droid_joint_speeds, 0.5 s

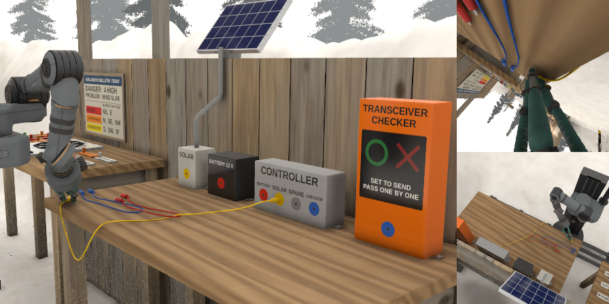R joints -25 115 67 136 32 38 -119, 309 51 21, 37 69 -62, -28 -55 -79, 20. Torso joints 792. Base. Camera -397 -1595 452, 63 76 -16, 77 -64 0

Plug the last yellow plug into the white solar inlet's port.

[0.00, 0.00, 0.01, 0.00, 0.00, 0.00, 0.00, 1.00, 0.000, 0.000, 0.000, 0.000]
